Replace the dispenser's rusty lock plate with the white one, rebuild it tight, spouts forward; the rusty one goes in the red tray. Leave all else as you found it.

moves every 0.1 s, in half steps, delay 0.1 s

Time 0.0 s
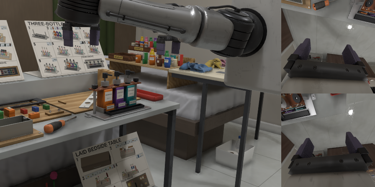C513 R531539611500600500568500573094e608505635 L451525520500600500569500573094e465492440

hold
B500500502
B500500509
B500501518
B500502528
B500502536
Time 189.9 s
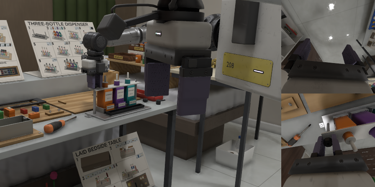C513 R455571569500600500585500552023e518517621 L511530361500600500463500593094e589496340

R500502500500624500500
R500502500500624500500
R500502500500616500510
R500502500500574500509
R500502500500528500500
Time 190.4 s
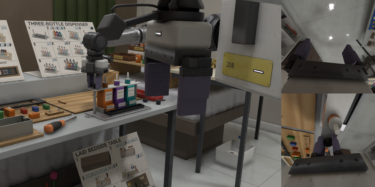C513 R455571569500600500587500451023e518517621 L511530361500600500463500593094e589496340

hold
hold
hold
R500500500500492500500
R500500500500454500500
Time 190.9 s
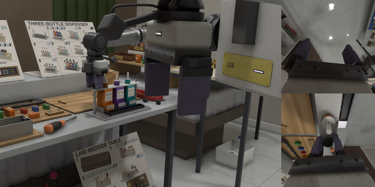C513 R455571569500600500585500447032e518517621 L511530361500600500463500593094e589496340

R500500500500410500500
R500500500500388500500
R500500500500384500500
R500500500500382500500
R500500500500382500500
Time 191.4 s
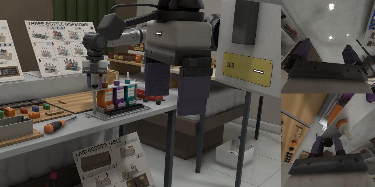C513 R455571569500600500598500518032e518517621 L511530361500600500463500593094e589496340

R500500500500382500500
R500500500500384500500
R500500500500382500500
R500500500500382500500
R500500500500382500500
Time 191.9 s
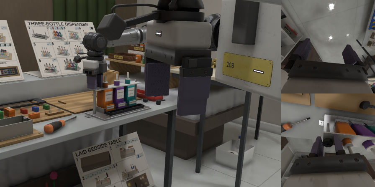C513 R455572569500600500522500597032e518517621 L511530361500600500463500593094e589496340

R500500500500382500500
R500500500500382500500
R500500500500382500500
R500500500500384500500e497496501
R500500500500384500500
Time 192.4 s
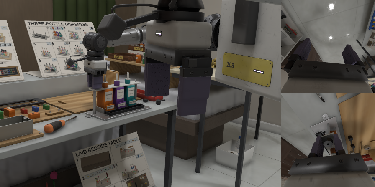C513 R455571569500600500426500567032e518517621 L511530361500600500463500593094e589496340

R500498500500382500500
R500500500500382500500
R500500500500382500500
R500500500500382500500
R500500500500382500500
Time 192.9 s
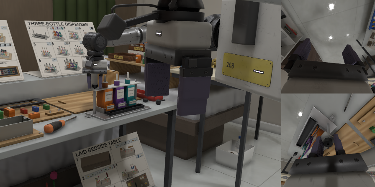C513 R455571569501600500405500469032e518517621 L511530361500600500463500593094e589496340

R500500500499384502500
R500500500499384502500
R500500500500382500500
R500500500500382500500
R500500500500390500468
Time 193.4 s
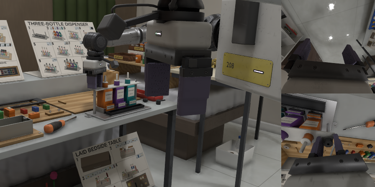C513 R455571569501600500481500402032e518517621 L511530361500600500463500593094e589496340

R500500500500430500500
R500500500500472500500
hold
hold
hold
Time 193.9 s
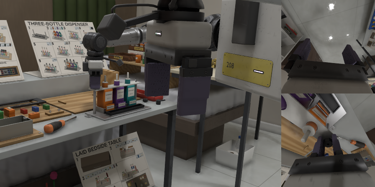C513 R455571569501600500522500403024e518517621 L511530361500600500463500593094e589496340

hold
hold
R500500500500546500500
R500500500500594500500
R500500500500616500500
R500500500500616500500
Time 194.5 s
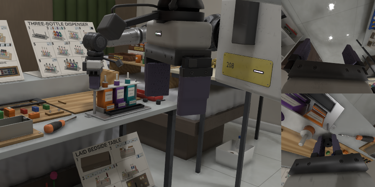C513 R455571569500600500480500402023e518517621 L511530361500600500463500593094e589496340

R500500500500618500500
R500500500500618500500
R500500500500618500500
R500500500500618500500e497494501
R500500500501618498500
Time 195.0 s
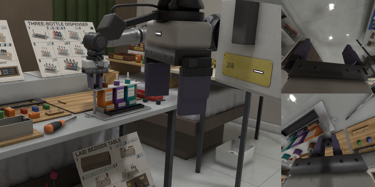C513 R455571569500600500405500469023e518517621 L511530361500600500463500593094e589496340

R500500500501618498500
R500500500500618500500
R500500500500618500500
R502500501501618498500
R500500500498618499500
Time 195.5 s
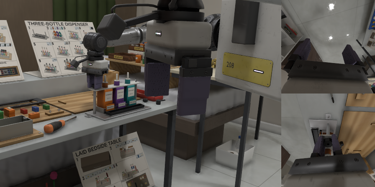C513 R455571569500600500420500560023e518516621 L511530361500600500463500593094e589496340

R500500500498618499500
R500500500498618499500
R500500500498618499500
R500500500498618499500
R500500500498616499500
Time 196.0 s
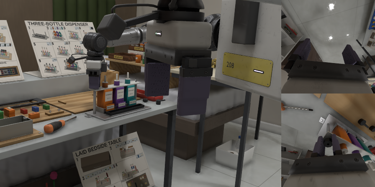C513 R455572569500600500523500597023e518517621 L511530361500600500463500593094e589496340

R500500500498618499500
R500500500500618500500
R500500500500618500500
R500500500500616500500
R500500500500618500500
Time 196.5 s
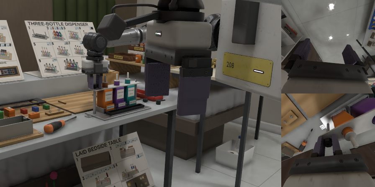C513 R455572569500600500593500538023e518517621 L511530361500600500463500593094e589496340

R500500500500618500500
R500500500500610500510
R500500500500570500509
R500500500500528500500
hold
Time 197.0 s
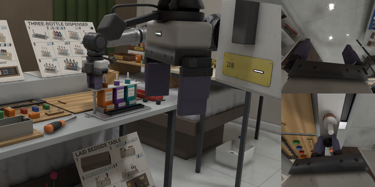C513 R455572569500600500585500447026e518517621 L511530361500600500463500593094e589496340

hold
hold
R500500500500492500500
R500500500500454500500
R500500500500410500500
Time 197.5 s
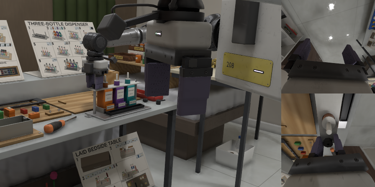C513 R455572569500600500587500451032e518517621 L511530361500600500463500593094e589496340

R500500500500388500500
R500500500500382500500
R500500500500382500500
R500500500500382500500
R500500500500382500500e499494502
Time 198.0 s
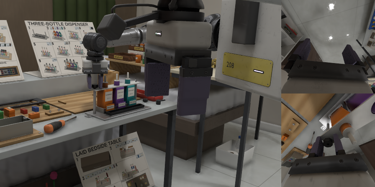C513 R455572569500600500588500547032e518517621 L511530361500600500463500593094e589496340

R500500500500382500500
R500498500500384500500
R500500500500382500500
R500500500500382500500
R500500500500382500500
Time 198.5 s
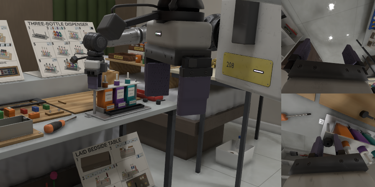C513 R455572569500600500501500600032e518517621 L511530361500600500463500593094e589496340

R500500500500382500500
R500500500500382500500
R500500500500382500500
R500500500500384500500
R500500500500382500500
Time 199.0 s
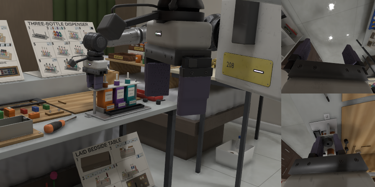C513 R455572569500600500419500559032e518517621 L511530361500600500463500593094e589496340

R500500500500382500500
R500500500500382500500
R500500500500384500500
R500500500500384500500
R500500500499382502500
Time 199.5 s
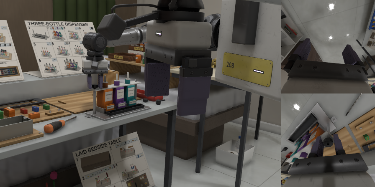C513 R455572569501600500414500450032e518517621 L511530361500600500463500593094e589496340

R500500500499382502500
R500500500502382501500
R500500500502382501500
R500500500500390500468
R500500500500430500500
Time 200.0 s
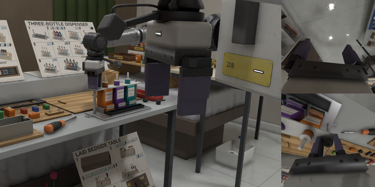C513 R455572569500600500501500400032e518517621 L511530361500600500463500593094e589496340

R500500500500472500500
hold
hold
hold
hold
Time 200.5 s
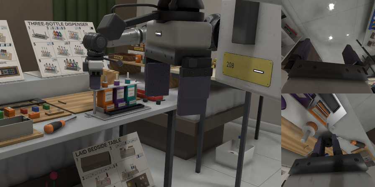C513 R455572569500600500523500403023e518517621 L511530361500600500463500593094e589496340

hold
R500500500500548500500
R500500500500594500500
R500500500500616500500
R500500500500618500500
R500500500500618500500
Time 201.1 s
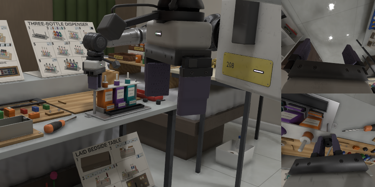C513 R455572569500600500450500413023e518517621 L511530361500600500463500593094e589496340

R500500500500616500500
R500500500500616500500
R500500500500618500500
R500500500500618500500
R500500500500618500500
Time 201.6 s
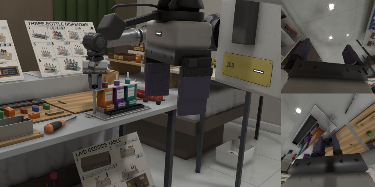C513 R455572569500600500400500500023e518518621 L511530361500600500463500593094e589496340

R500500500500618500500
R500500500500618500500
R500500500500618500500
R500500500500618500500
R502500501500618500500
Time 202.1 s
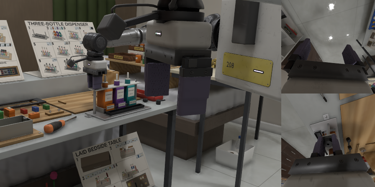C513 R455572569500600500451500587023e518518621 L511530361500600500463500593094e589496340

R502500501500618500500
R500500500500618500500
R500500500500618500500
R500500500500618500500
R500500500500618500500
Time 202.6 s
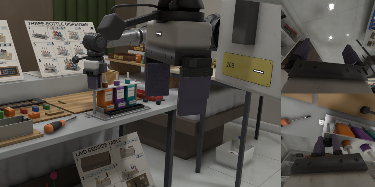C513 R455572569500600500552500585023e518518621 L511530361500600500463500593094e589496340

R500500500500618500500
R500500500500618500500
R500500500500618500500
R500500500500618500500
R500500500500618500500
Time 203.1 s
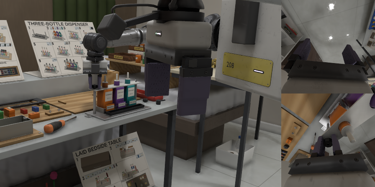C513 R455572569500600500600500496023e518518621 L511530361500600500463500593094e589496340

R500500500500610500510
R500500500500570500509
R500500500500528500500
hold
hold
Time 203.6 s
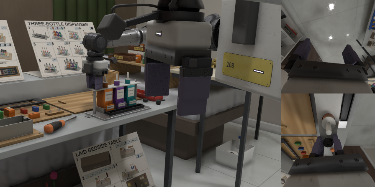C513 R455572569500600500584500446032e518518621 L511530361500600500463500593094e589496340

hold
R500500500500492500500
R500500500500452500500
R500500500500408500500
R500500500500386500500
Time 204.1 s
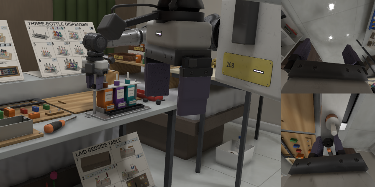C513 R455572569500600500597500477032e518518621 L511530361500600500463500593094e589496340

R500500500500382500500e499492502
R500500500500380500500
R500498500500380500500
R500500500500382500500
R500500500500382500500
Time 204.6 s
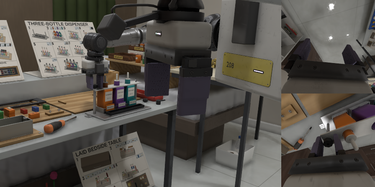C513 R455572569500600500567500574032e518517621 L511530361500600500463500593094e589496340

R500500500500382500500
R500500500500380500500
R500500500500380500500
R500500500500382500500
R500500500500382500500
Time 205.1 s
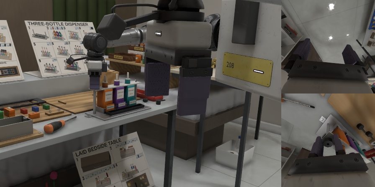C513 R455572569500600500468500595032e518517621 L511530361500600500463500593094e589496340

R500500500500380500500
R500500500500380500500
R500500500500380500500
R500500500500382500500
R500500500500380500500
